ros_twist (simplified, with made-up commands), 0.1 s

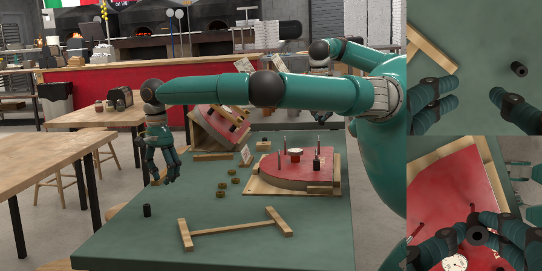R 323 -79 171, 0 0 -100, -100 0 0, 9, tips 0 -14 145, 12 12 146, -12 13 146. L 528 573 127, 0 0 -100, 99 -12 0, 31, tips 0 24 145, 12 -24 146, -12 -24 146. Base. Camera -291 1533 522, 56 -80 -22, -83 -56 -8

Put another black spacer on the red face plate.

right_twist: {linear: {x: 0.000, y: 0.000, z: 0.000}, angular: {x: 0.00, y: 0.00, z: 0.00}}
right_gripper: {position: 0.000}
right_thumb: {thumb_x: 0.000, thumb_y: 0.000, thumb_z: 0.000}
right_index: {index_x: 0.000, index_y: 0.000, index_z: 0.000}
right_middle: {middle_x: 0.000, middle_y: 0.000, middle_z: 0.000}
left_twist: {linear: {x: 0.000, y: 0.000, z: 0.000}, angular: {x: 0.00, y: 0.00, z: 0.00}}
left_gripper: {position: 0.031}
left_thumb: {thumb_x: 0.000, thumb_y: 0.000, thumb_z: 0.000}
left_index: {index_x: 0.000, index_y: 0.000, index_z: 0.000}
left_middle: {middle_x: 0.000, middle_y: 0.000, middle_z: 0.000}
cmd_vel: {linear: {x: 0.036, y: 0.118}, angular: {z: -0.27}}
